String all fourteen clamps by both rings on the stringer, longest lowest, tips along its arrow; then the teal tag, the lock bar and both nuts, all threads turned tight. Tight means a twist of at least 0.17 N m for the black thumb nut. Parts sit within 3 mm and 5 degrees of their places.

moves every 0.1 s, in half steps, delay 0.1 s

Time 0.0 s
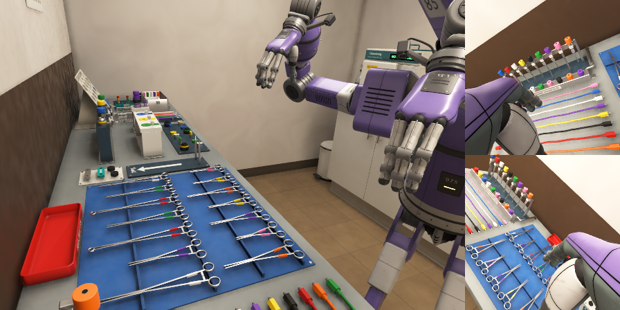C522 R534527452500600500430500429096t515488623i521606624m504606625r487607622e562538513 L564542347500600500570500571096t515512623i521394624m504394625r487393622e642509320

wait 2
Li501500500r500511501
Li502500500m501500500r500542494
Li502500500m502500500r502563467
Lr503550448
Lr502523456
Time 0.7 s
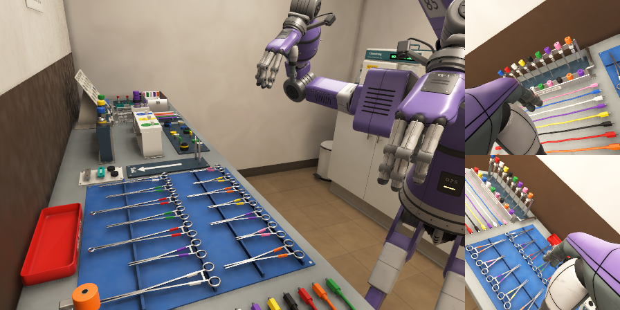C522 R534527452500600500430500429096t515488623i521606624m504606625r487607622e562538513 L564542347500600500570500571096t515512623i523395624m505394625r488438613e642509320

Lr501502478
Lr500500492
hold
Lr500500498
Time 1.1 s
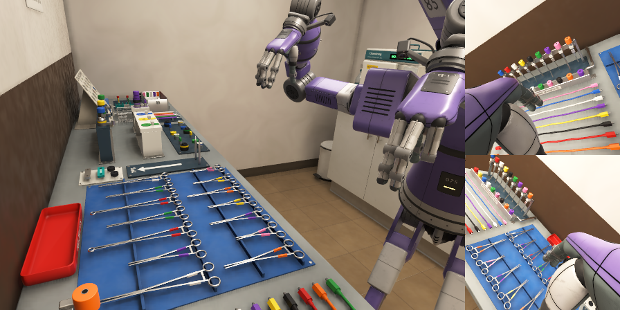C522 R534527452500600500430500429096t515488623i521606624m504606625r487607622e562538513 L564542347500600500570500571096t515512623i523394624m506394625r490460568e642509320

Ri501500500r500489501
Ri502500500m501500500r500458494
Ri502500500m502500500r502437467
Rm502500500r503450448
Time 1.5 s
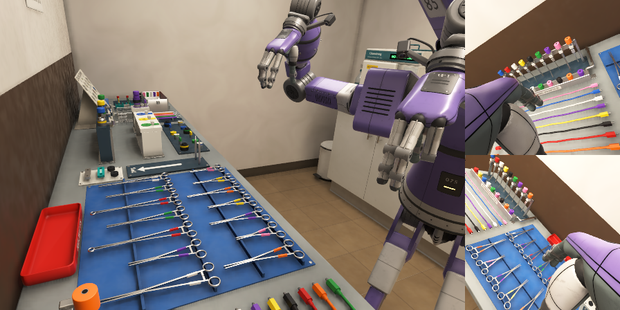C522 R534527452500600500430500429096t515488623i523605624m505606625r487576620e562538513 L564542347500600500570500571096t515512623i523394624m506394625r490460566e642509320

Rr502479458
Rr501496480
Rr500499493
Rr500500495
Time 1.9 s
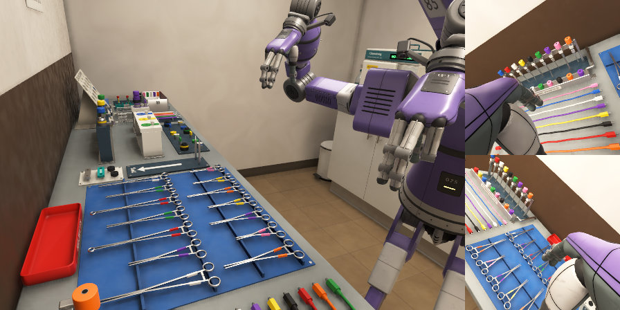C522 R534527452500600500430500429096t515488623i523606624m506606625r490540571e562538513 L564542347500600500570500571096t515512623i523394624m506394625r490460566e642509320

Rr500501496
B501497498
B503493496
B505488493
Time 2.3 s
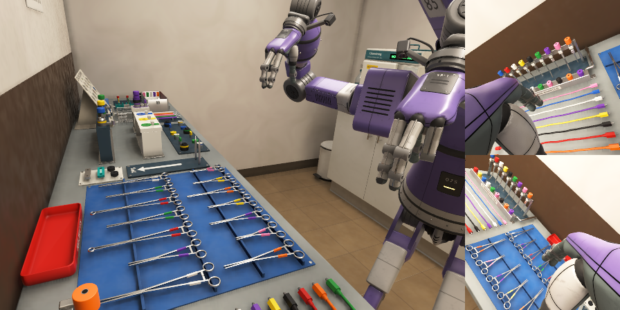C522 R534527453500600500429500429096t515488623i523606624m506606625r490540566e561538514 L564542347500600500571500571096t515512623i523394624m506394625r490460566e641509320

B506485491
B507482490
B508479488
B510476486
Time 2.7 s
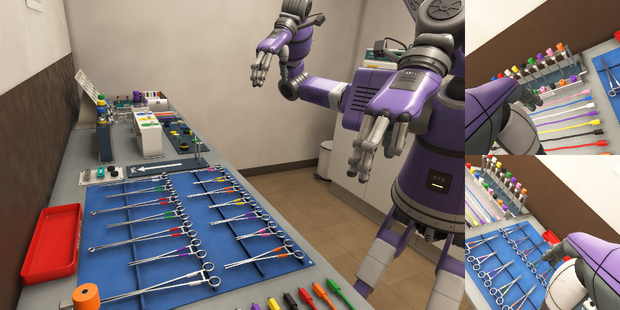C522 R528527459500600500428500431096t515488623i523606624m506606625r490540566e558538518 L555542352500600500572500569096t515512623i523394624m506394625r490460566e633509323

B511473484
B512471483
B513468481
B513466480
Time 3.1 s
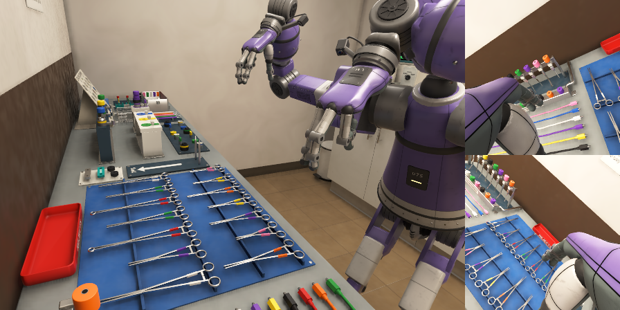C522 R518527470500600500424500435096t515488623i523606624m506606625r490540566e551538527 L540542362500600500576500565096t515512623i523394624m506394625r490460566e617509329

B514464479
B515462478
B516460477
B516460477
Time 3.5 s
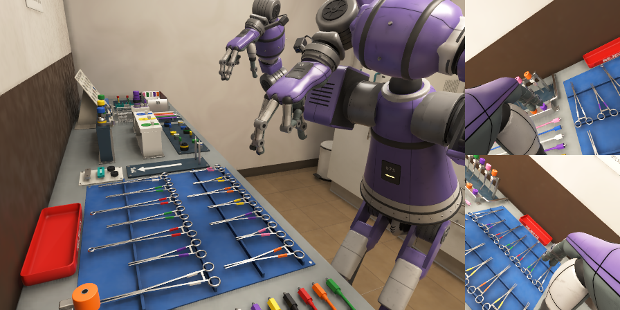C522 R506527485500600500420500440096t515488623i523606624m506606625r490540566e542538540 L521542376500600500580500561096t515512623i523394624m506394625r490460566e597509338

B516460477
B516459476
B515460476
B515460476
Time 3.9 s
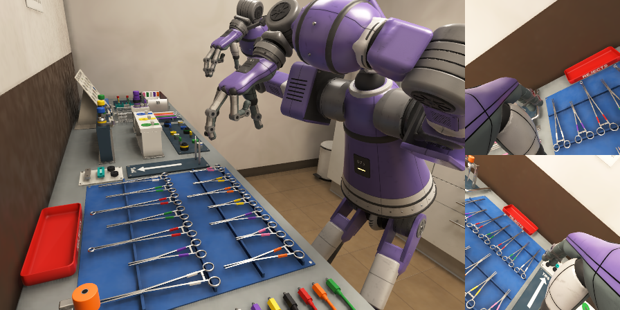C522 R493527502500600500416500445096t515488623i523606624m506606625r490540566e534538555 L500542393500600500584500555096t515512623i523394624m506394625r490460566e574509349

B515460477
B515461477
B515463478
B515464479
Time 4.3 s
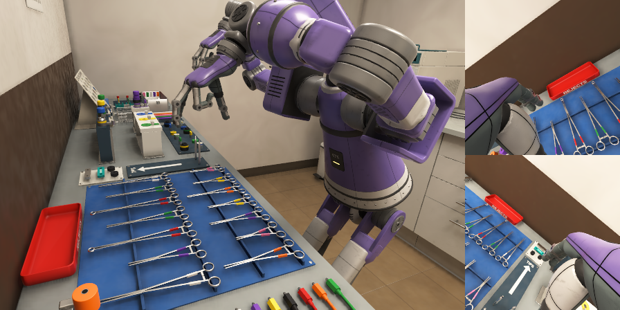C522 R482527521500600500413500451096t515488623i523606624m506606625r490540566e526538570 L482542411500600500587500549096t515512623i523394624m506394625r490460566e552509362

B514466480
B512468482
B511471483
B511473484
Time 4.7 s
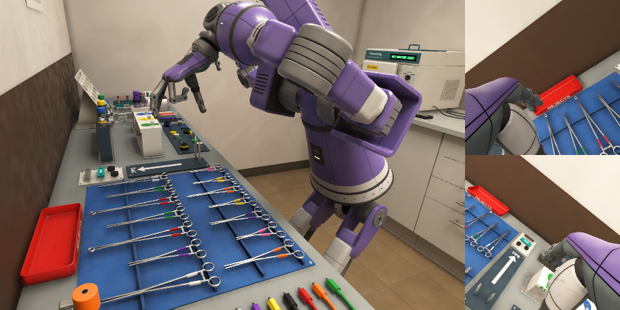C522 R474527536500600500410500456096t515488623i523606624m506606625r490540566e521538583 L468542427500600500590500544096t515512623i523394624m506394625r490460566e534509375

B510477486
B508480488
B507483490
B505486492
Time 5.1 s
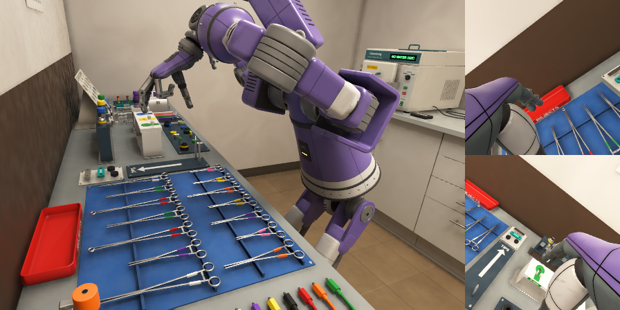C522 R468527547500600500409500460096t515488623i523606624m506606625r490540566e517538593 L458542438500600500591500540096t515512623i523394624m506394625r490460566e522509384

B504489494
B503493496
hold
hold
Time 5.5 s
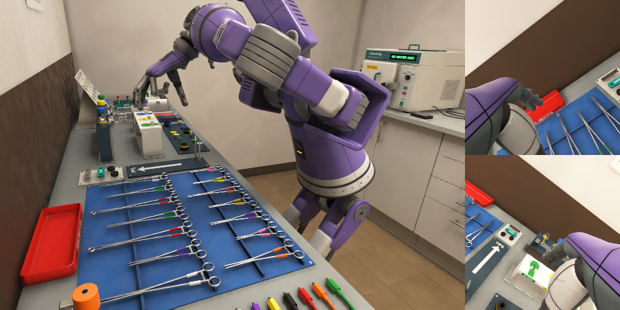C522 R467527552500600500408500461096t515488623i523606624m506606625r490540566e516538598 L455542443500600500592500539096t515512623i523394624m506394625r490460566e516509389

hold
hold
hold
hold
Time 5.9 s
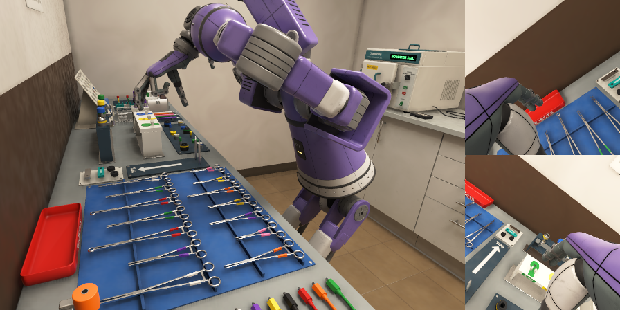C522 R467527552500600500408500461096t515488623i523606624m506606625r490540566e516538598 L455542443500600500592500539096t515512623i523394624m506394625r490460566e516509389

hold
hold
R496520501500492500500t500504501i500493501m500496500 L497514497500512500500t500496501i501507501m500504500
R493540504500482500500t500510501i500487501m500490500e532522509 L494530494500524500500t500490501i501513501m500510500
R491554505500474500500t500511501i501486501m500488500 L491544490500532500500t500489501i500514501m500512500
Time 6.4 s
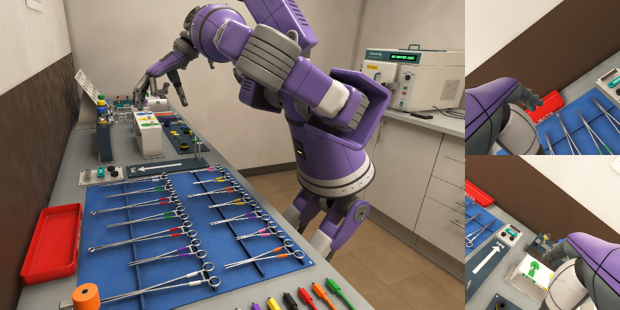C522 R466528552500600500409500459096t515489623i523603625m506605625r490540566e517538598 L455543443500600500593500536096t515511623i523397625m506395625r490460566e517509388

R489558504500472500500t500512500i501489500m500488500 L488550489500536500500t500488500i500512500m500512500
R487562504500470500500t500512500i500489500m500488500 L488552487500538500500t500488500i500511500m500512500
R487558506500472500500t500512500i500489500m500488500 L488550489500540500500t500487500i500511500m500512500
R489560506500470500500t500513500i500489500m500488500 L488552489500540500500t500487500i500511500m500512500
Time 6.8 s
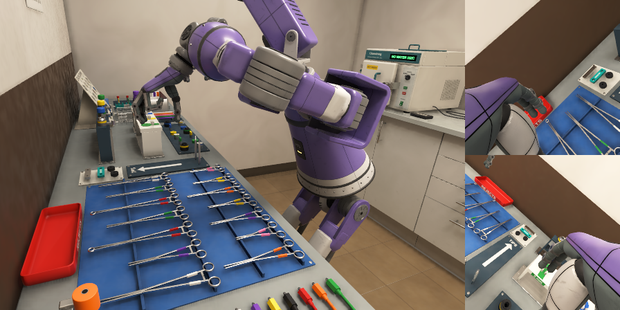C522 R464540553500600500419500442069t515504624i524586626m506590625r490540566e525543600 L452553441500600500599500512069t515496624i524414626m506410625r490460566e518518381

R489560506500472500500t500512500i500488500m500488500 L488552489502538499500t500488500i500512500m500512500
R489562504498472501500t500510500i500489500m500488500 L488552487502538499500t500490500i500505500m500512500
R489562504498472501500t500509500i500494500m500493500 L488552487500540500500t500492500i500505500m500505500e511540482
R487562506500470500500t500502500i500497500m500495500e513504500 L488552489501540502500t500498500m500504500e512536484
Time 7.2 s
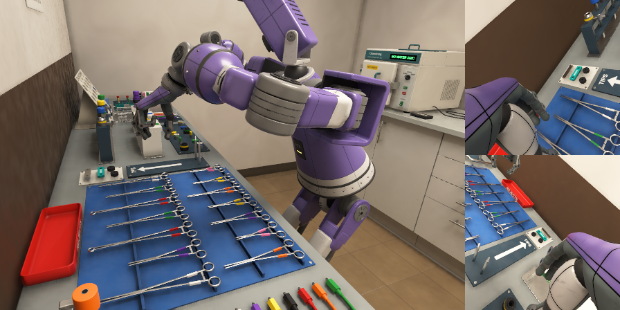C522 R462553554500600500432500426039t515519624i524572626m506574625r490540566e530547600 L450564438501600500599499483039t515481624i524427626m506426625r490460566e521528376

R487560506500470500500t500503500m500497500 L488552489500540500500i500501500m501500500e510536486
R489560506500470500500i500498500m500498500 L488552487500538500500t500495499i500504499m500505499r500500499e506536492
R489560506501472502500t501510498i499494498m500495498r500500498 L488554489500540500500t500498500i500501500m500501500r500500499
R490550503501478502500t500501500i500499500m500499500r500500499 L488552489500540500500t500496499i500503499m500502499
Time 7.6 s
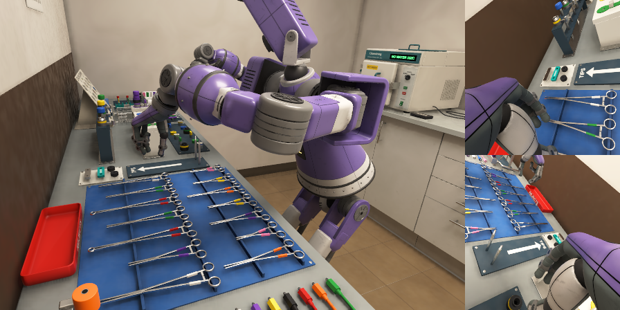C522 R459566555500600500450500413031t515523624i524568626m506569625r490540566e531548600 L447575436500600500590500456033t515478624i524430625m506429625r490460566e522536373

R492538502500482500500t499500500i500502500r500500501 L488552489500540500500t500501500i500499500m500499500r500500501
R494518502t499497501r500500501 L488550489501540502500r500500501
R498506501 L488552489500540500500
R500500500 L489554487500540500500
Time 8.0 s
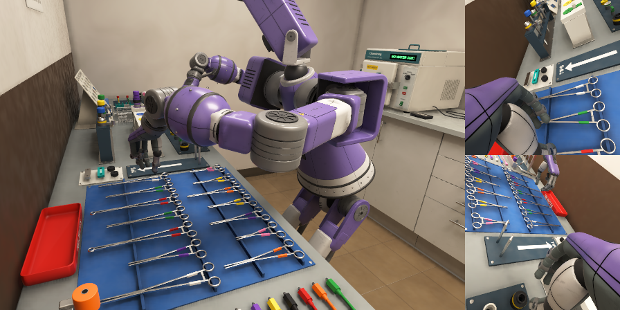C522 R458574556500600499462500408027t515526624i524568625m506568625r490540566e530548600 L445586434500600500573500432030t515476624i524431625m506430625r490460566e522544374

L488552489500540500500
L488556487500540500500
L485558486498536501500
L482558483499526503500
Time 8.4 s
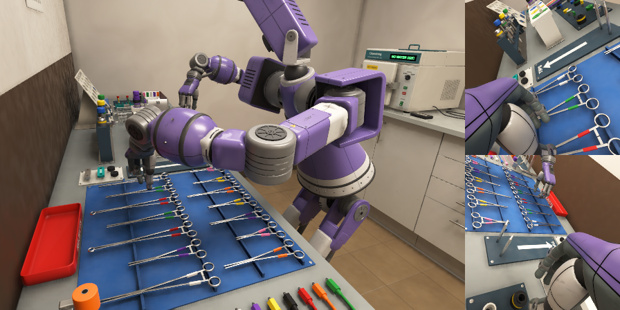C522 R458574556500600500462500408028t515525625i524568625m506568625r490540566e530548600 L442597431501600500551500414031t515476624i524431625m506430625r490460566e518552378

L483550485501516502500
L490530488500508500500
L496510495
hold
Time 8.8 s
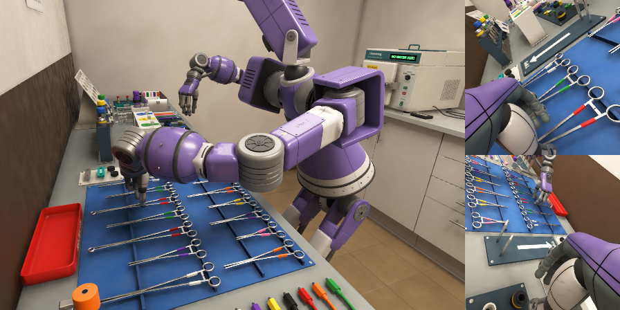C522 R457574556500600500461500408028t515525625i524568625m506568625r490540566e530548600 L439607428500600501539500408031t515476624i524431625m506430625r490460566e515557383

hold
L498516501t500496500i500504500m500504500e498500501
L496528499
L496522501i500504500m500504500
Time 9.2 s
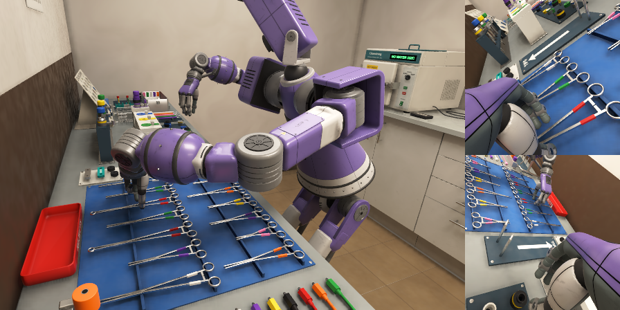C522 R458574556500600500461500408028t515525625i524568625m506568625r490540566e530548600 L439609428500600500538500408027t515474624i524432625m506432625r490460566e515557383

L498508501t500497500i500504500m500504500
Lt500497500i500504500m500504500
Li500504500m500504500
Lt500497500i500505500m500504500
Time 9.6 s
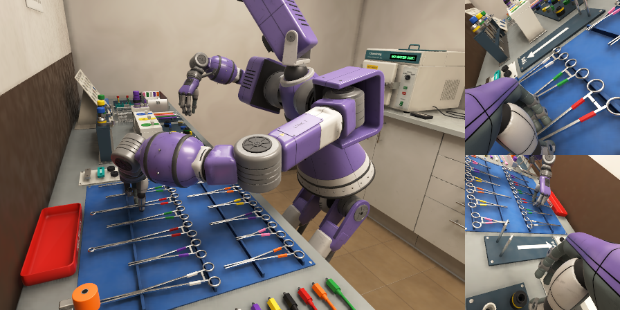C522 R458574556500600500461500408028t515525625i524568625m506568625r490540566e530548600 L438611428500600500538500408018t515471624i524437625m506437625r490460566e515558383

Lt500497500i500505500m500504500
Lt500497500i500501500m500504500
Lt500501500i500499500m500504500
Lt500498500i499502500m501500500
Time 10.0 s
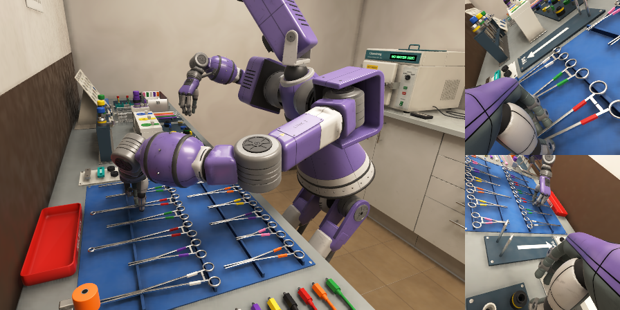C522 R458574556500600500461500408028t515525625i524568625m506568625r490540566e530548600 L438611428500600500539500408014t515470624i524440626m506441625r490460566e515558383

Lt500493499i499505499m500502499r500500499
Lt501488497i499507498m500503498r500500497
hold
L500496500t501489497i499507498m499505498r500500497
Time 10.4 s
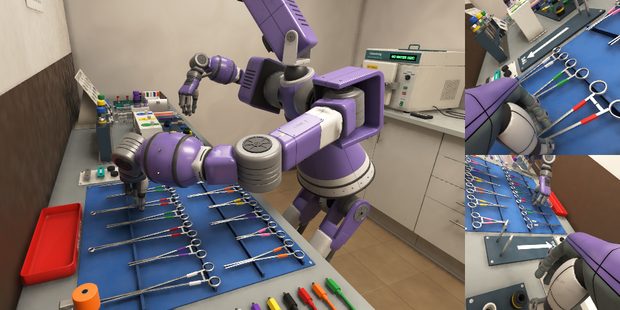C522 R458574556500600500461500408028t515525625i524568625m506568625r490540566e530548600 L438611428500600500539500408012t515469624i524441626m506442625r490460564e515558383

L501472504r500500497
L500446515
L503438543m500505498r500500497
L506446573500498500500
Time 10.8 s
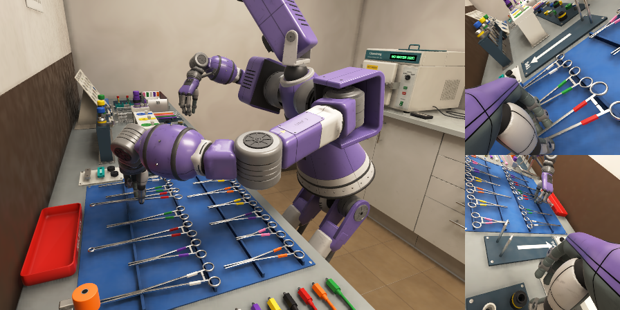C522 R458574556500600500461500408028t515525625i524568625m506568625r490540566e530548600 L439604430500600500539500408012t515469624i524441626m506442625r490460561e515556383

L508456592r500499497e479472519
L509460600e473472527
L509462600e471476534
L508466598r500499498e470480539
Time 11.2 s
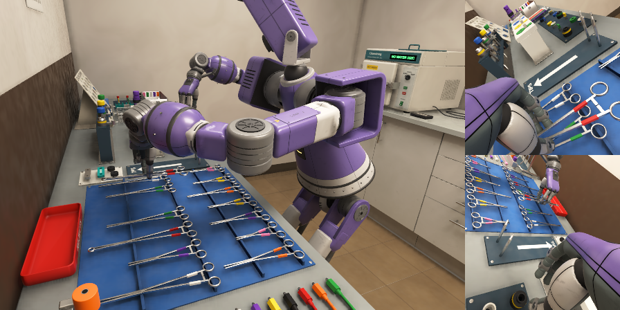C522 R458574556500600500461500408028t515525625i524568625m506568625r490540566e530548600 L440595449500600500539500408012t515469624i524441626m506442625r490459558e510550387

L509464600e468476544
L509466602e469476548
L509464602502498499500e469474554
L509464602
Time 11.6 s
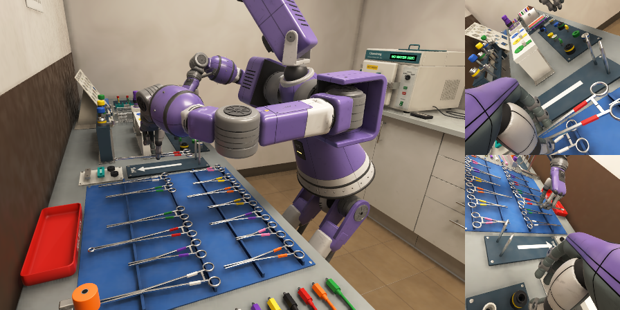C522 R458574556500600500461500408028t515525625i524568625m506568625r490540566e530548600 L442587470500600500540500408012t515469624i524441626m506442625r490458556e504546396

L509472600
L509480602e474478569
L509488602e477466572
L508500598e482470571
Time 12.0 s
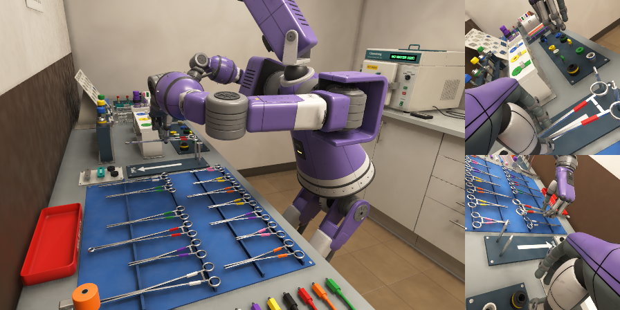C522 R458574556500600500461500408028t515525625i524568625m506568625r490540566e530548600 L444582492501600500540500408012t515469624i524441626m506442625r490458556e498541409

L506516573
L505526542
L501520516
hold
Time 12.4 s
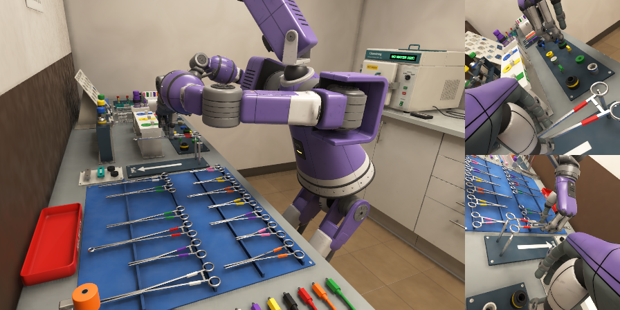C522 R458574556500600500461500408028t515525625i524568625m506568625r490540566e530548600 L445585505501600500540500408012t515469624i524441626m506442625r490458556e495538421

hold
hold
L501514502
L499528503
L501536502
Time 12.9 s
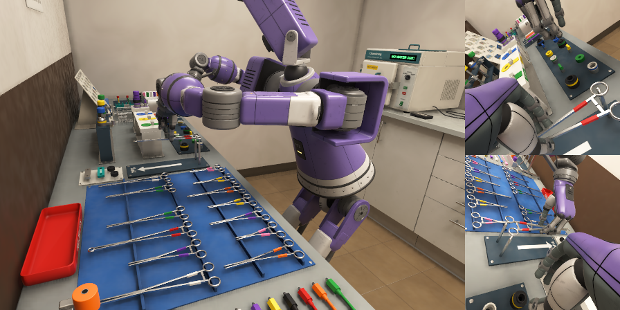C522 R458574556500600500461500408028t515525625i524568625m506568625r490540566e530548600 L445588506500600500540500408012t515469624i524441626m506442625r490458556e495539421

L500532500
L500522500
L500508500
hold
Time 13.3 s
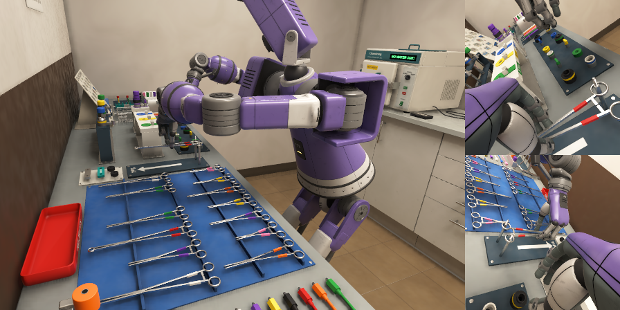C522 R458574556500600500461500408028t515525625i524568625m506568625r490540566e530548600 L445593506500600501540500408012t515469624i524441626m506442625r490458556e495543422

hold
L499524498
L499548498499498498500
L499564498
L500566500501498497500e506550505
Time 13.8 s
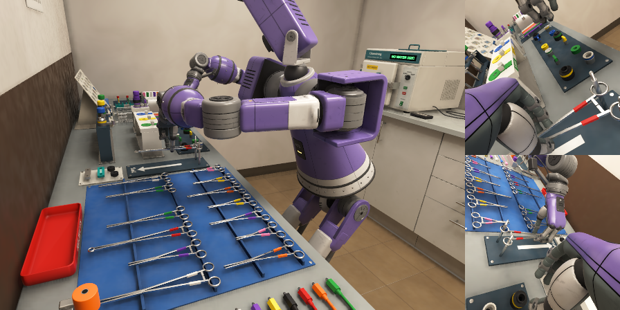C522 R458574556500600500461500408028t515525625i524568625m506568625r490540566e530548600 L445598505501600500541500409012t515469624i524441626m506442625r490458556e495546422

L500558500e506550505
L499546498e505536503
L500526500e503516501
L500510500500500500500e503504501
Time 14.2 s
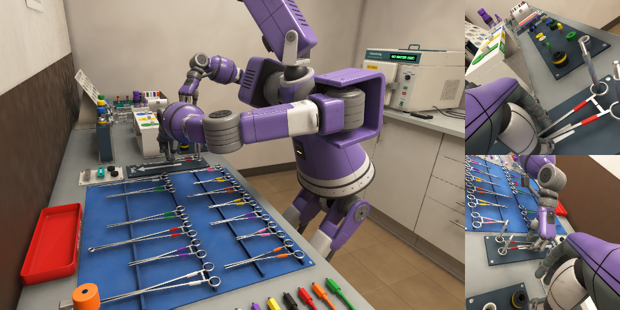C522 R458574556500600500461500408028t515525625i524568625m506568625r490540566e530549600 L445610505502600501542500409012t515469624i524441626m506442625r490458556e496555423

hold
Lt502489497r500499500
Lt502491498i499505499m500503499
Lt501497500i500502500m500501500
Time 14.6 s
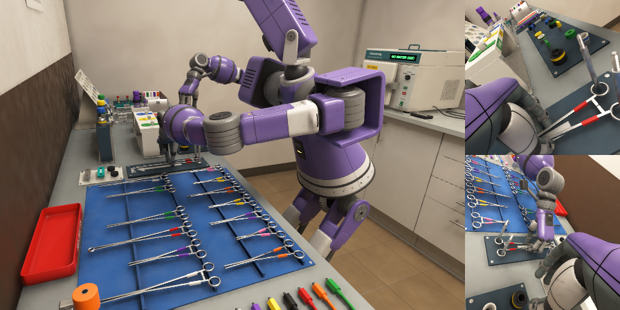C522 R458574556500600500462500408028t515525625i524568625m506568625r490540566e530548600 L445611505502600501542500409012t515469624i524442626m506442625r490458556e496556423

Lt500501500i500499500m500499500r500501500
Lt500501500i500498500m500499500
Lt500502500i500498500m500498500
Lt500502500i500497500m500497500
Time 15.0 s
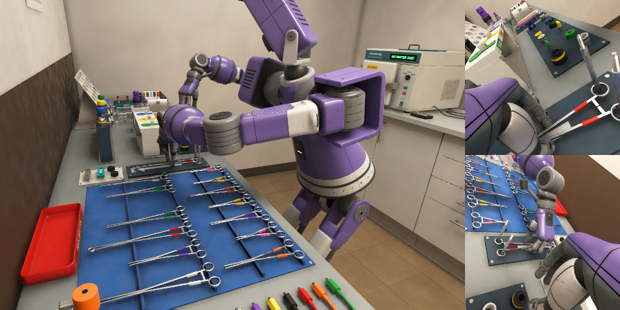C522 R458574556500600500461500408028t515525625i524568625m506568625r490540566e530548600 L445611505502600501542500409015t515470625i524440626m506441625r490458556e496556423

Lt500506500i500492500m500493500r500500502
Lt500510499i500487499m500491500r500501505
Lt500509499i500488499r500502506
Li500495499m500496500r500501506
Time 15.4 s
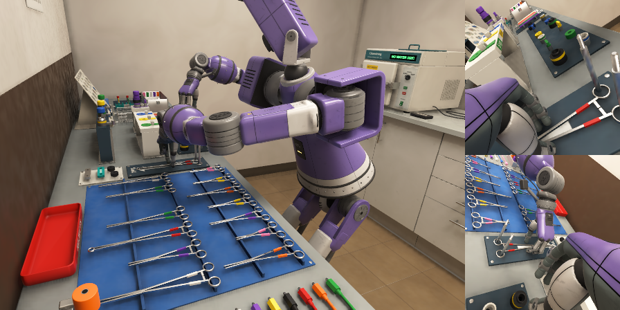C522 R458574556500600500461500408028t515525625i524568625m506568625r490540566e530548600 L445611505502600501542500409027t515475625i524433626m506434625r490458558e496556423

Lt500498500i500501500m500497500r500500505
hold
L500496500r500500502
L500472500t500498500i500501500
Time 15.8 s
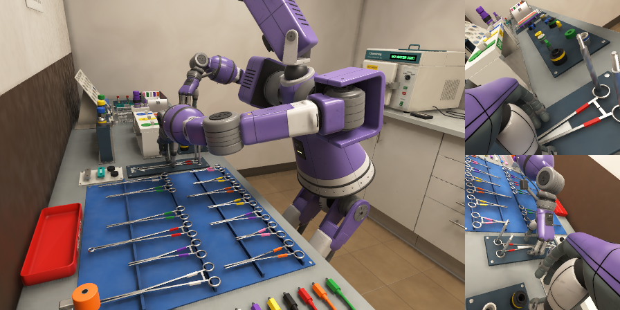C522 R458574556500600500461500408028t515525625i524568625m506568625r490540566e530548600 L445611505502600501542500409034t515478624i524429625m506430625r490459565e496556423

L500448494
L503448463m500501500
L505462431
L508480405e520488416
